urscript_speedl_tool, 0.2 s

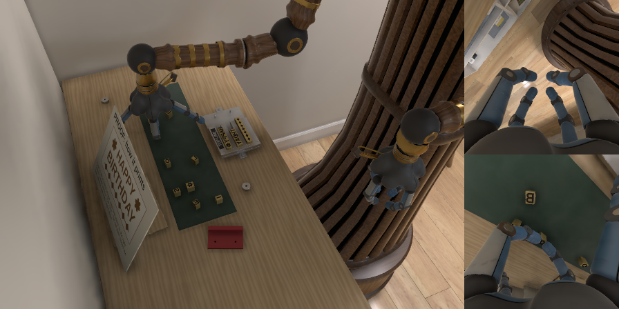R -238 1000 903, 0 100 0, 19 0 -98, 11, tips 0 -15 164, 146 0 157, 0 15 165, -145 0 159. L 420 970 635, 0 100 0, -42 0 91, 34, tips 0 27 179, 27 0 179, 0 -27 178, -27 0 179. Base. Camera 1844, 0 78 63, 100 0 0

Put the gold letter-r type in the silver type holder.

speedl(in_tool([-0.003, 0.000, 0.003, 0.00, 0.00, 0.00]), a=5) # right
rq_move(255) # right
set_thumb([0.000, 0.009, -0.016]) # right
set_index([-0.020, 0.000, 0.018]) # right
set_middle([0.000, -0.017, -0.024]) # right
set_ring([0.009, 0.000, 0.004]) # right
speedl(in_tool([0.000, 0.000, 0.000, 0.00, 0.00, 0.00]), a=5) # left
rq_move(210) # left
set_thumb([0.000, 0.000, 0.000]) # left
set_index([0.000, 0.000, 0.000]) # left
set_middle([0.000, 0.000, 0.000]) # left
set_ring([0.000, 0.000, 0.000]) # left
set_base([0.000, 0.000, 0.00])
